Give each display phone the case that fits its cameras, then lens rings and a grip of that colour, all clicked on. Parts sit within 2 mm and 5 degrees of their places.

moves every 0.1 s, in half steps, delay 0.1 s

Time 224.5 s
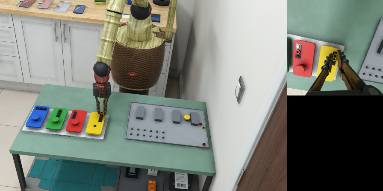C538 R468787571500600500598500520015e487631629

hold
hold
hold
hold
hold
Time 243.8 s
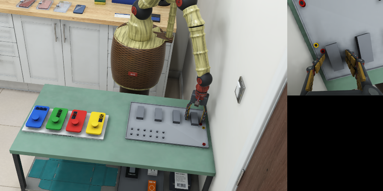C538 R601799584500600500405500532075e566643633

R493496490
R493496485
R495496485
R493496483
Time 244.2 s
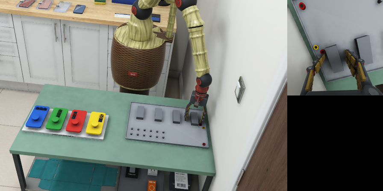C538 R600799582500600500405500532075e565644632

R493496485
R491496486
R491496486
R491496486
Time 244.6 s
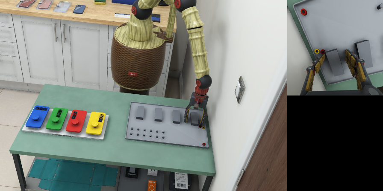C538 R599799578500600500405500532075e563645630

R493496485
R495496485
R495496485
R493496485
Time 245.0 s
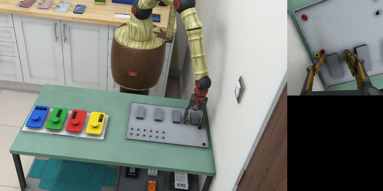C538 R598799574500600500405500532075e563646629

R492496488
R493496492
hold
hold
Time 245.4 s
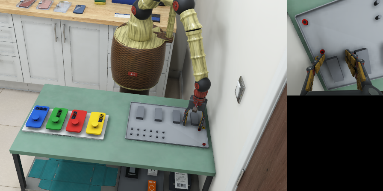C538 R597799572500600500405500532075e562646628

hold
hold
R499488504
R499480504
R501468504
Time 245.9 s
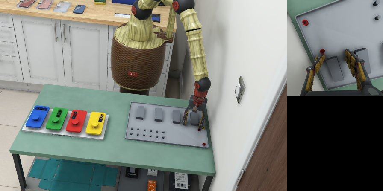C538 R597798572500600500405500532075e562646628

R499462503500502500460
R504460499500512500460
R506468494500524500460
R510480493500534500500
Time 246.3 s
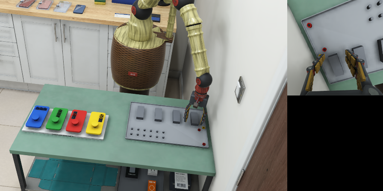C538 R598791572500600500407500537075e561641630

R511490490500536500460
R511496490500538500460
R511496490500538500500
R510496491500538500500
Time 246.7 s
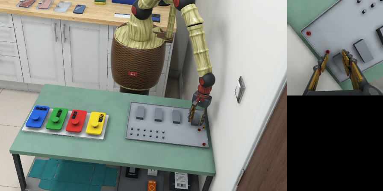C538 R601790569500600500420500560045e562642630

R510496491499538498500
R511496490499538498500
R511496490500538500500
R511496490500538500500
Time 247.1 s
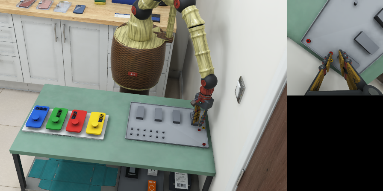C538 R603790567500600500440500580027e563643629

R511496490500536500500
R510500493500532500500
R507504496500524500500
R502502499499514498500
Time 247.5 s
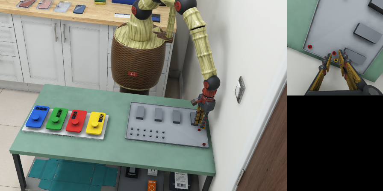C538 R606790565499600500461499592027e564646627

R500496500
hold
hold
R499516503500494500500
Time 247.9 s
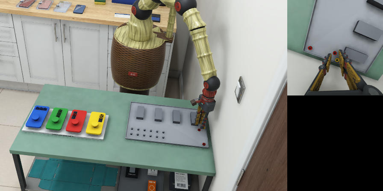C538 R606790564500600500465500594027e564646627

R501536502500488500500
R499540503
R500526500
R499512503
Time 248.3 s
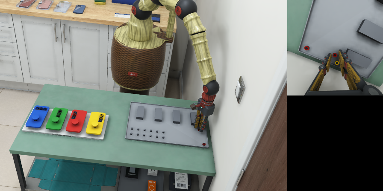C538 R606797564500600501460499592027e566651625

hold
hold
hold
R498496501500500500473
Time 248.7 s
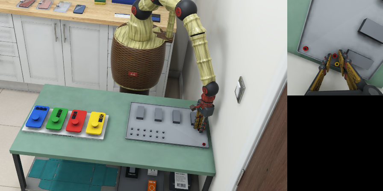C538 R606799564500600500460500592027e566652625

hold
hold
hold
hold
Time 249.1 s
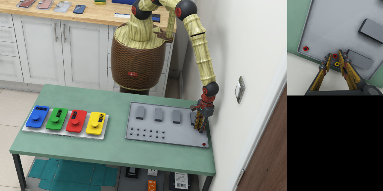C538 R606799564500600500460500592024e566653625

hold
hold
R499498503
hold
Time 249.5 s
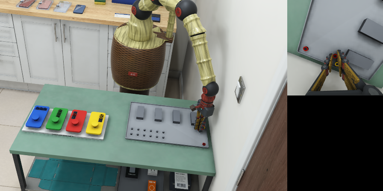C538 R606799564500600500460500592015e566653625

hold
hold
hold
R499480503
R495460504
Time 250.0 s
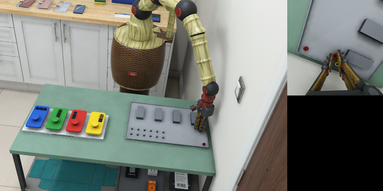C538 R606798564500600501460499592015e566652625

R480430502498504501500
R458418505500512500500
R424432506500520500500
R397460506500526500500
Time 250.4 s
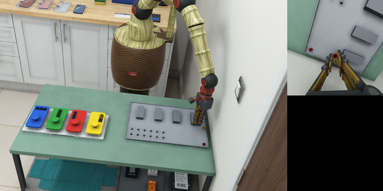C538 R601785565500600500465501594015e562643628

R384484506500530500500
R384492506503532501500
R383496508503532501500
R383496508501532502500
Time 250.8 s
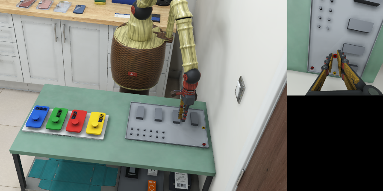C538 R574782566501600500489500599015e546633629

R382498511499532503500
R383496508499532503500
R383496508501532502500
R382496506500532500500
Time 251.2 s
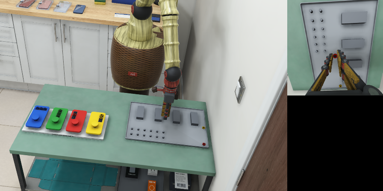C538 R550782567501600500513500599015e533629629

R383498508501532502500
R382498506501530502500
R382496506501530502500
R383496508501532502500
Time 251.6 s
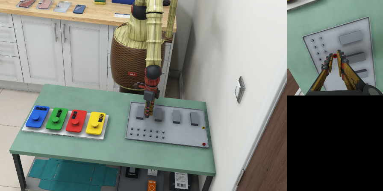C538 R528783568501600500532499595015e523627629

R383496508499532503500
R383496508499532503500
R383496508501532502500
R382496506501532502500
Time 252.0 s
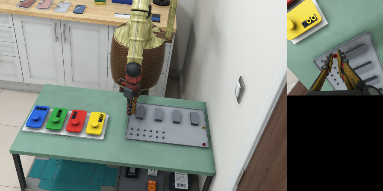C538 R504782570501600500553500585015e509626629

R382498506501530502500
R382498506500530500500
R382496506498532501500
R382496506499532503500
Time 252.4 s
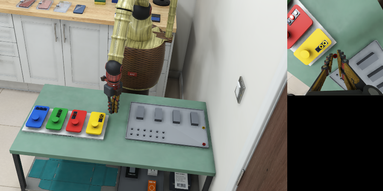C538 R477783571501600500573499569015e492627631

R383496508501532502500
R385498508501532502500
R384498506501532502500
R385502508501530502500
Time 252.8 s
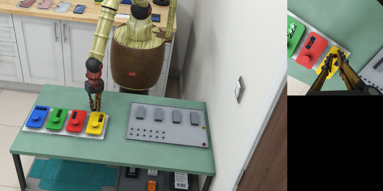C538 R456783572501600500585499552015e482629632

R391504506499528503500
R406510507499526503500
R434514504501518502500
R465516503501510502500
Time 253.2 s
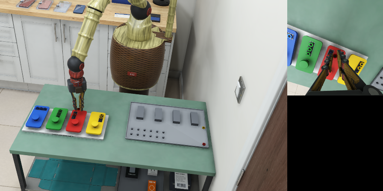C538 R434785574501600500594499535015e469634633

R488510502
R500502500499502503500
hold
hold
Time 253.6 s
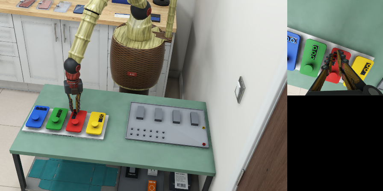C538 R431787574500600500595500531015e466637632

hold
hold
R504496501
hold
R505496503
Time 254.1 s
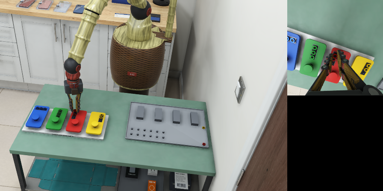C538 R431787573500600500595500532015e466637632

hold
hold
hold
R503502501500502500500
R503508501
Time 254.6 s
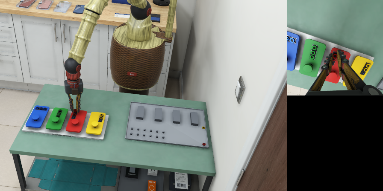C538 R431787574500600500595500531015e466637632

R503512501500502500500
R501512502
R501514504
R504514505
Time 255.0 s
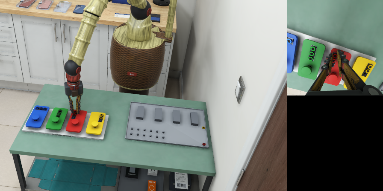C538 R431790574500600500595500530015e466639631

R504510505
R504510505
hold
hold
R504506505
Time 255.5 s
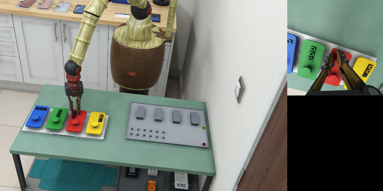C538 R431791574500600500595500530015e466640631

R503504503500500500510
R503502503500500500507
hold
hold
hold
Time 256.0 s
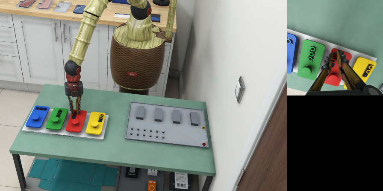C538 R431791574500600500595500530015e466640631

hold
R503498503
R503484503
R511466501500498500505
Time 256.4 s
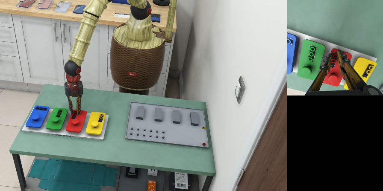C538 R431791574500600500595500530022e466639631

R540452493500486500500
R574452489500472500500
R598470485500464500500
R605484481500462500500
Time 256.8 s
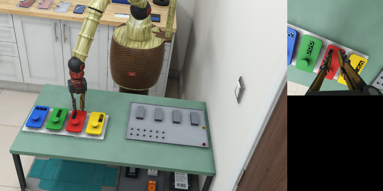C538 R439784572500600500592500539024e471633632

R607496480500460500500
R607496480500460500500
R608498482500460500500
R608496482499458498500
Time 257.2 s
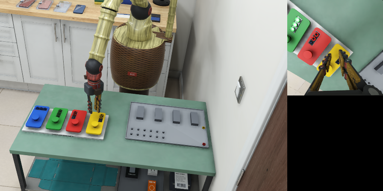C538 R461782568499600500577501564027e484630630

R608496482501458497500
R607496480499460498500
R606496478499460498500
R605496481499460498500
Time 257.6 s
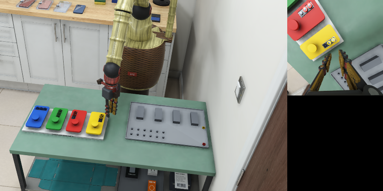C538 R483782564499600500555500584027e496629627

R605496481499460498500
R606498483499460498500
R605496481499460498500
R605496481499460498500
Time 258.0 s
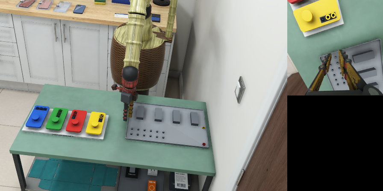C538 R508782559500600500525500597027e512630624

R603498481499460498500
R604498483499460498500
R604496483499460498500
R605496481499460498500
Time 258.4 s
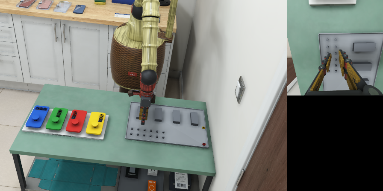C538 R531782554500600500496500600027e524633622

R605496481499460498500
R603496481500460500500
R603496481499460498500
R603496481499460498500
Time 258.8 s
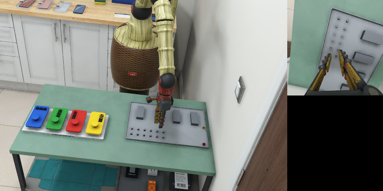C538 R553782550499600500467499594027e536637621

R603496481499460498500
R605494481499460498500
R604498483499460498500
R604498483499460498500
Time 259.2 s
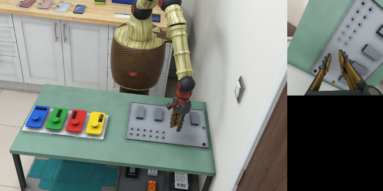C538 R572782546499600501444499583027e545642620

R604504483499460498500
R603512481497460499500
R594530484497464499500
R578542487499470498500
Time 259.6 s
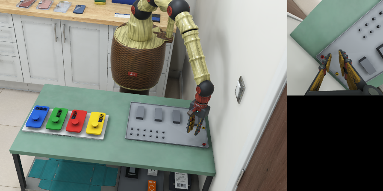C538 R597785541499600500420499561027e560655617

R546542493499480498500
R518532496
R500514500
R497500503499500498500
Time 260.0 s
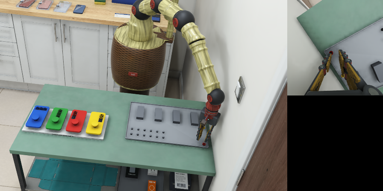C538 R606793539499600500414499551027e563664616

hold
hold
hold
hold
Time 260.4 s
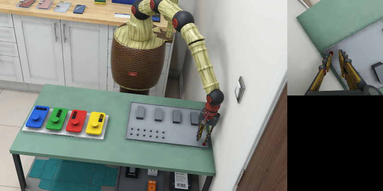C538 R606793539500600500414500550027e563664616

R495496504
hold
hold
hold
